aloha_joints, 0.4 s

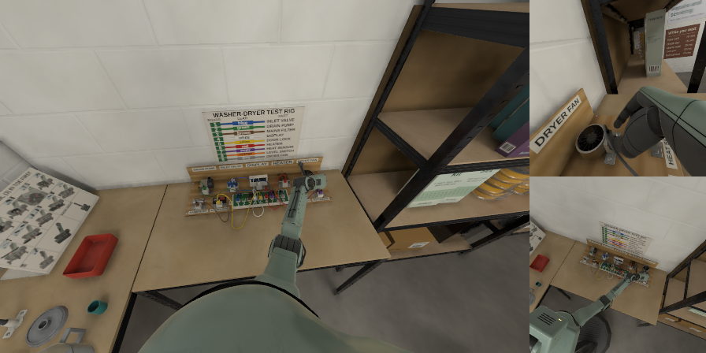R joints 35 35 56 -31 -43 99, 717 -507 905, 68 -16 -71, -24 -97 -1, 8, tips 19 37 149, 21 76 151, 8 52 89, -13 49 80. Torso joints 685. Base. Head -17 46. Camera 108 -24 1667, 67 -20 -72, -29 -96 0
[0.609, 0.607, 0.982, -0.546, -0.757, 1.720, 0.07, 0.019, 0.037, 0.149, 0.021, 0.076, 0.151, 0.008, 0.052, 0.089, -0.013, 0.049, 0.080, 0.685, 0.000, 0.000, 0.000, -0.296, 0.800]

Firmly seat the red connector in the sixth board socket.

[0.639, 0.487, 1.387, -0.426, -1.004, 1.535, 0.07, 0.019, 0.037, 0.149, 0.021, 0.075, 0.150, 0.008, 0.052, 0.090, -0.013, 0.049, 0.080, 0.685, 0.000, 0.000, 0.000, -0.296, 0.801]
